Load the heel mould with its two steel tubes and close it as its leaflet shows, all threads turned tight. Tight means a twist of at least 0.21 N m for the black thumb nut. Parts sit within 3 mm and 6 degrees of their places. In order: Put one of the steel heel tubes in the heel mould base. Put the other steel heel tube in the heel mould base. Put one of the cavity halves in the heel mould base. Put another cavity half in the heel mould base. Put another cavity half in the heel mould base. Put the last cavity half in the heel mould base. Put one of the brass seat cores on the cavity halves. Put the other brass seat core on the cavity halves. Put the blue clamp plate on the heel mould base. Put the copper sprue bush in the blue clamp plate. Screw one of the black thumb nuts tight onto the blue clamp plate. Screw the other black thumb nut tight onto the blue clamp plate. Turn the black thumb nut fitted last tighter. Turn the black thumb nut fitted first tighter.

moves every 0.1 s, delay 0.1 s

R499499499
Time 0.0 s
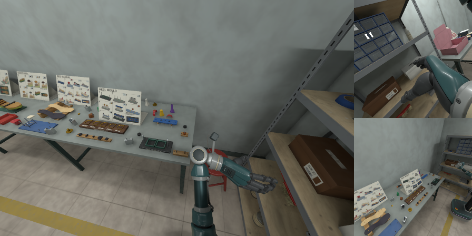C541 R575607302594527522529474408096t515488623i521606624m504606625r487607622l472604602e522638242

Re506501501
Re514503502
hold
hold
hold
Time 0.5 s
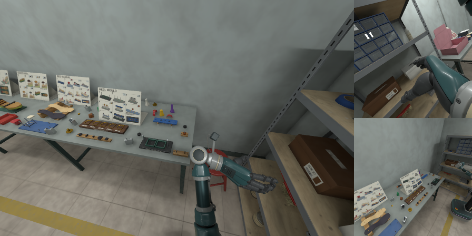C541 R575607302594527522529474408096t515488623i521606624m504606625r487607622l472604602e526639243

hold
B502504500
B507512500
B512522499
B517532499
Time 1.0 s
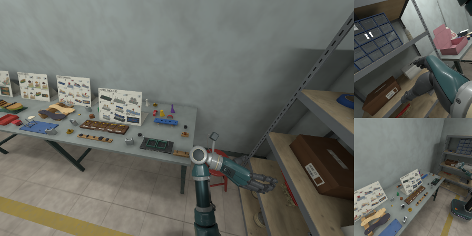C541 R575607302594527522529475408096t515488623i521606624m504606625r487607622l472604602e524639243

B522540499
R498500500 B526547499
B529552499
B531557499
B532559499
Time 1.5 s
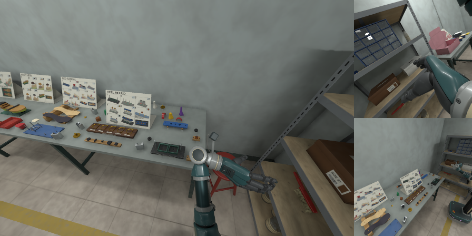C541 R575607302594527522529474408096t515488623i521606624m504606625r487607622l472604602e525639243

B533560499
B532559499
B531557499
B529554499
B527549499
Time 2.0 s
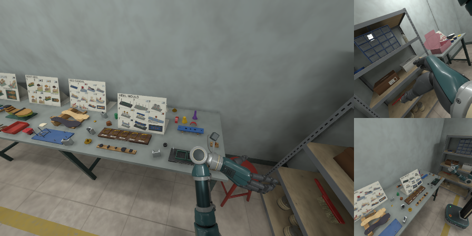C541 R575607302594527522529474408096t515488623i521606624m504606625r487607622l472604602e529639241

B523542499
B519534499
B514526499
B509517499
hold
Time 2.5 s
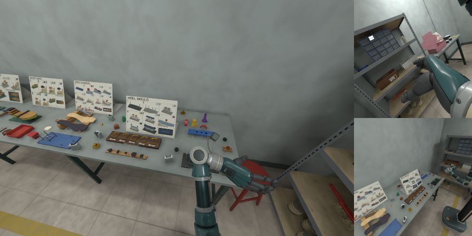C541 R576607302594527522529474408096t515488623i521606624m504606625r487607622l472604602e528639242

hold
hold
hold
hold
hold
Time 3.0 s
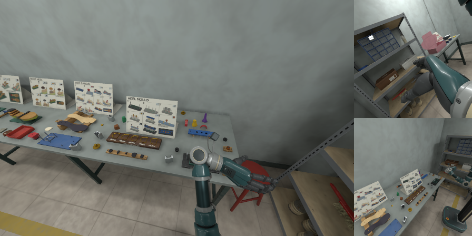C541 R575607302594527522529475408096t515488623i521606624m504606625r487607622l472604602e525639243

hold
hold
hold
Rm500499500
Ri498500500m500488501r500494501l500499500
Ri496500500m500457488r500467498l502482507
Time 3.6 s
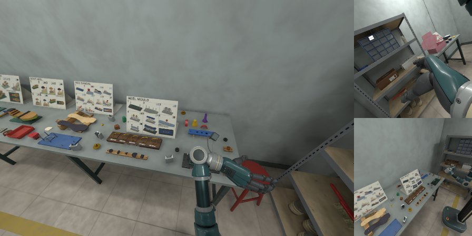C541 R575607302594527522529474408096t515488623i521606624m504606625r487607622l472604602e526639243

Ri495500500m502442464r502438474l505451500
Rm502456455r502444453l507437474
Ri498500500m502480465r503469452l505456455
Rl503484459
Rm500498493l500500480
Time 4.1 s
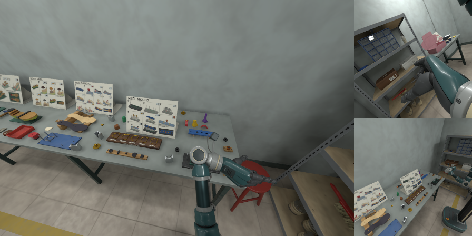C541 R575607302594527522529474408072t515488623i516604624m506545580r490540575l478538572e526639243

Rm500499495l501500496
R498498500500500498500t500505501i500495501m500500497r500501496l500500497
R498494503499499495500t500510501i500490501e510501503
R497489505498498491500t500512501i500489501e520502505
R497484507497498487500t500511500i499487496e526502506
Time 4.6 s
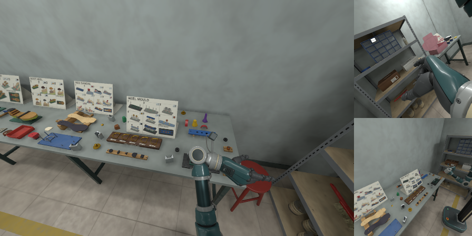C541 R575605303595523523529472408060t515495624i516597625m506544575r490540567l478539560e527639243

R496482509496499484500t500511494i499487488l501500500e525502506
R494481510496499482500t500512487i501486483e521501506
R493480509496499481500t500511484i501490487e519500505
R492479508496499481500t501509487i502490493
R491480508496500481500t501511493i501490498
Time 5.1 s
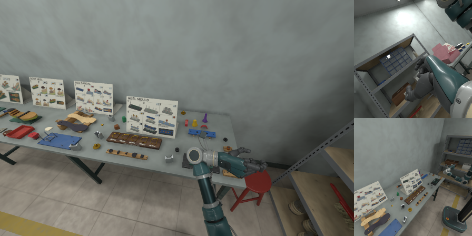C541 R572595309597495524520458412031t516514611i516577608m506544575r490540567l479539560e539640246

R490480508496500480500t501510497i501490500
R489481508496500480500t501511499i500495500
R489482507497501481500t500504500i500499500
R488483506497502481500t500502499i501495498m500500498r500500498l500500499
R487484505497502481500t500496500i500498500m501500500r500500499l500501500
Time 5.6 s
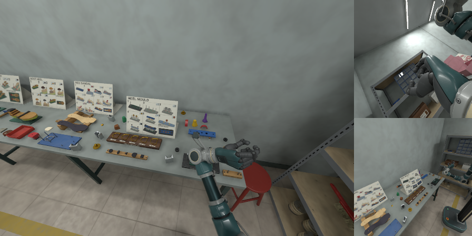C541 R567583313590464524502448415014t517527606i517567608m506544574r490540567l479539560e547639248

R487485505498502481500t501502500l500500501e522496505
R487486505498503480500t500503499i500497499m500500501l501500500e523495506
R486487504499504480500t501511497i502491496m500500497r500500497l500500498e522495506
R486488503499504481500t500501500i500501500m499500500r500500501l501500500
R485489503499504481500m500500501r500500501l500500501
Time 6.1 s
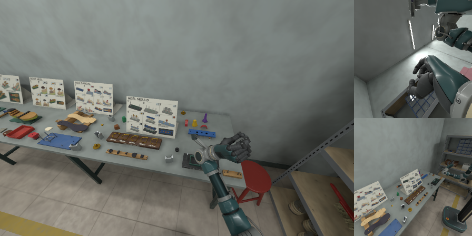C541 R560575316573435522479448417005t518532604i519559605m506543573r490540564l479539558e557637251

R485491503500504481500
R485492503500505481500
R485493502501505481500
R485494502501505481500
R486495502502505481500
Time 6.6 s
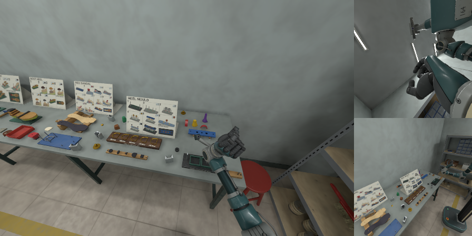C541 R551570318549414516455460420011t517529606i518565607m506543574r490540566l479539560e567634253

R486496501502505481500
R486497501503505481500e522488506
R486498501503505482500e522488506
R486500501504506482500
R486501500504506482500
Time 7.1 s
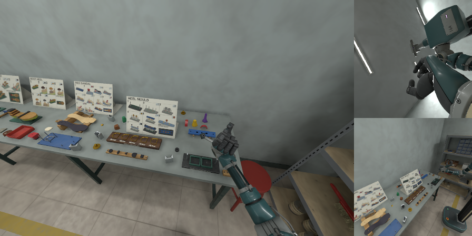C541 R544568319521403510439479423011t517528606i518565607m506543574r490540566l479539560e577629256

R487502500505505481500
R488503500505504481500
R489504500505504482500
R490505500506505482500e522482506
R490506500506505482500e524479506
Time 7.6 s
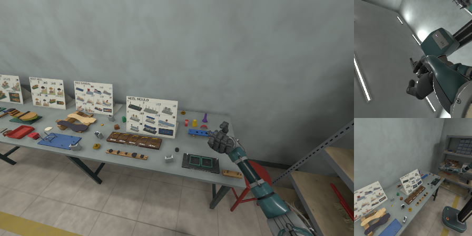C541 R536570319486401500430510430011t517528606i518565607m506543574r490540566l479539560e586623259

R491507500506504482500
R492508500506503482500
R493510500507503482500
R494511500507503482500
R495508500506503485500
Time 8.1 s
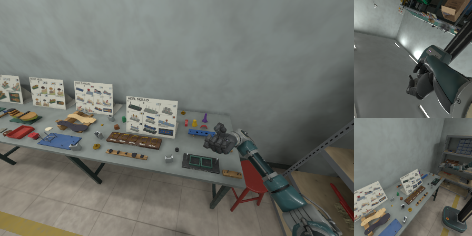C541 R530575320454412490434541438011t517528606i518565607m506543574r490540566l479539560e595614262

R497504499503501492500
R498501498501500497500
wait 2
R499499499
hold
R498498498
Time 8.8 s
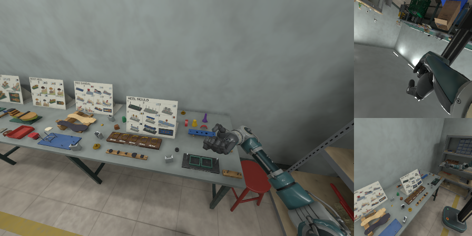C541 R529577320445417487438551440011t517528606i518565607m506543574r490540566l479539560e598610262

hold
hold
hold
R498505499503501493500
R497511500506502485500
R498513500507502482500
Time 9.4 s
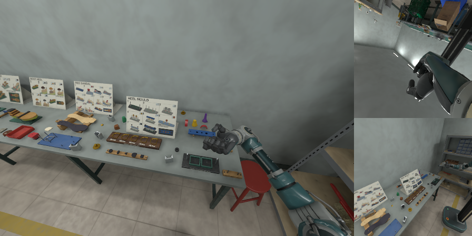C541 R529578320442420487439554441011t517528606i518565607m506543574r490540566l479539560e599609262

R499514500507502482500
R500515500506501482500
R500516500506501481500
R502516501507501481500
R504517501507501481500
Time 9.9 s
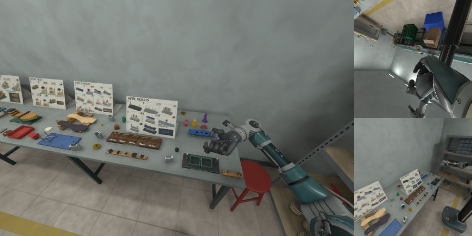C541 R528587320419445480460577451011t517528606i518565607m506543574r490540566l479539560e605602264

R505518501506500482500
R506518500505500482500
R507519501505500481500
R508519501506501481500
R510520501505500481500
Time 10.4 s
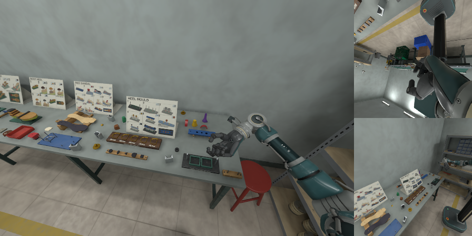C541 R530597321407474476485590459011t517528606i518565607m506543574r490540566l479539560e609594265

R511520500504500481500
R512520501504500481500
R513521501505500481500
R514521500504500481500
R515521500504500481500
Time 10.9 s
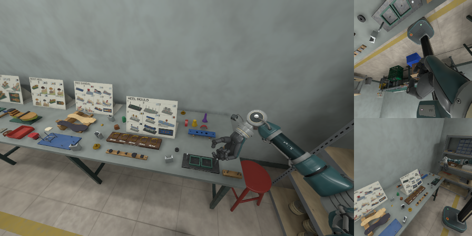C541 R537609322404509475517593467011t517528606i518565607m506543574r490540566l479539560e611589266

R516521500503500480500
R517522500503500480500
R517522500503500481500
R517522500503499481500
R517522500504499481500
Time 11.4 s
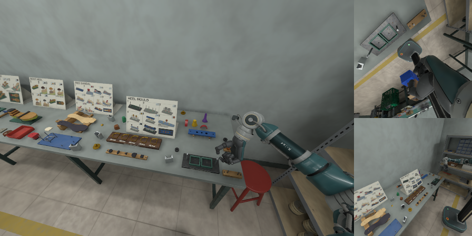C541 R547624323414546477551582474011t517528606i518565607m506543574r490540566l479539560e612586267

R517522500504500481500
R518521500504500481500
R518521500504499481500
R517521499504498481500
R516521499504498481500
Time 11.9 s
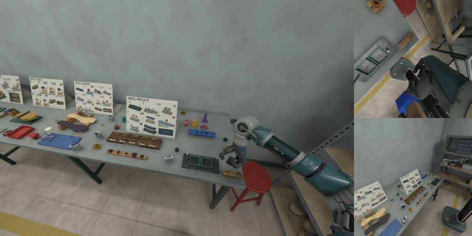C541 R558637323436574479576561480011t517528606i518565607m506543574r490540566l479539560e612586267

R515520500505498481500
R514520501506497481500
R513519501507496482500
R512517501507495482500
R511516501507495483500
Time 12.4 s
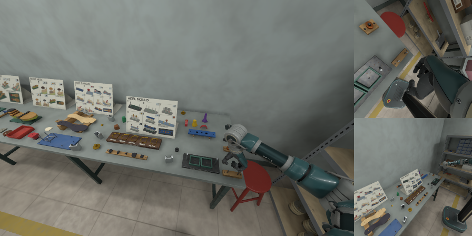C541 R567648324462591484592536488011t517528606i518565607m506543574r490540566l479539560e610588269

R510515501508494484500
R509513501508493485500
R508511501508493486500
R506508500507495490500
R503504500505496493500e501498500
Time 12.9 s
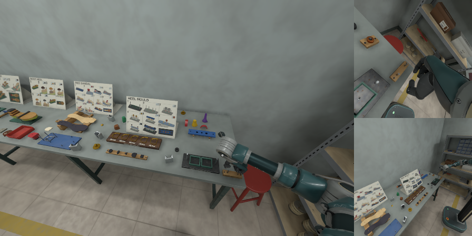C541 R575657326494600496600506503011t517528606i518565607m506543574r490540566l479539560e609591269

R501501500
hold
hold
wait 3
R500500498
hold
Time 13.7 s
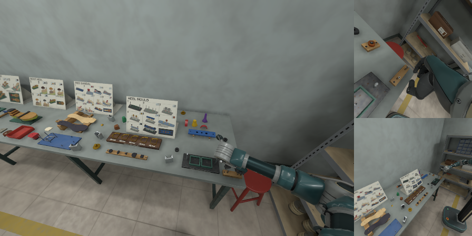C541 R576658326500600500600500507011t517528606i518565607m506543574r490540566l479539560e609591270

R500500499
hold
hold
R499506501
R500514502
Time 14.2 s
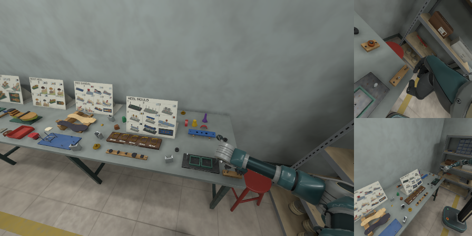C541 R577659326500600500600500507011t517528606i518565607m506543574r490540566l479539560e609591269

R500521503
R501523505
R501524505501499500500
R501523505
R500521503
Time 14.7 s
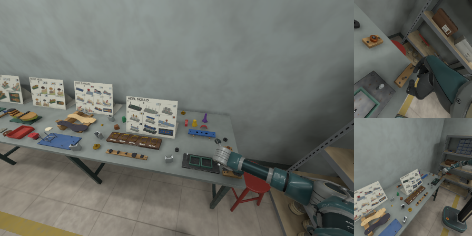C541 R577669328500600500600500507011t517528606i518565607m506543574r490540566l479539560e606595270

R500519502
R499518500
R500515499
R499509499
hold
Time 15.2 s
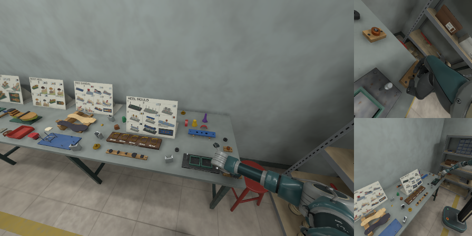C541 R578680330500600500600500508011t517528606i518565607m506543574r490540566l479539560e603599271

hold
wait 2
R500499500t500502500i500498500
R501500500t500505501i500496501
hold
Ri500495500
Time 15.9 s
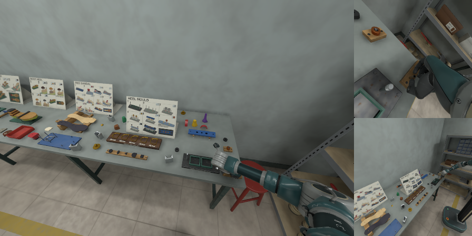C541 R578681330500600500600500508007t517531607i518563608m506543574r490540566l479539560e603599271

Rt500502500i501495500
Ri501495500
Rt500502500i501495500
Rt500502500i500495500
Rt500503500i500495500
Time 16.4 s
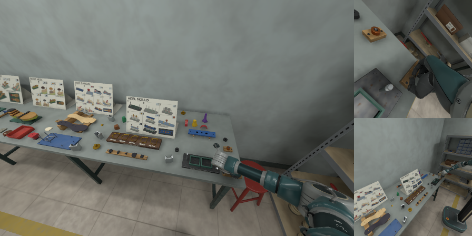C541 R578681330500600500600500508000t517535607i519557608m506543574r490540566l479539560e603599271

Rt500499499i500499499
Rt501502497i501498497m500500498r500500498l500500498
Rm500500497r500500497l501500497
Rt500504499i500497499m500500497
Rt500503500m500500497r500500497l501501497
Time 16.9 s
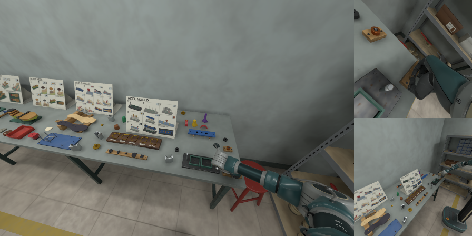C541 R578681330500600500600500508000t518535605i519554607m507543573r490540564l478539558e603599271

R499498499m500500497r500500497
R499490499m500500497l500500498
R498479500500499500500m500500497r500501498l500500498
R492468502500497500500
R484462505500496500500
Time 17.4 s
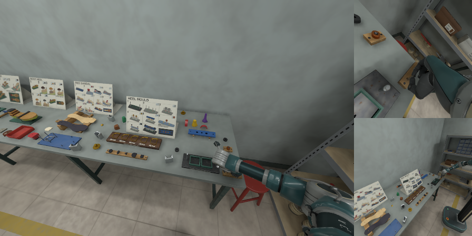C541 R578675330500600500600500509000t517535607i519554608m507544568r490541560l479540554e604598271

R472464510499495500500e496488519
R461470514499494500500e488486531
R454479517499494500500e480486538
R451485517500494500500e475486540
R451489518500494500500e471485540
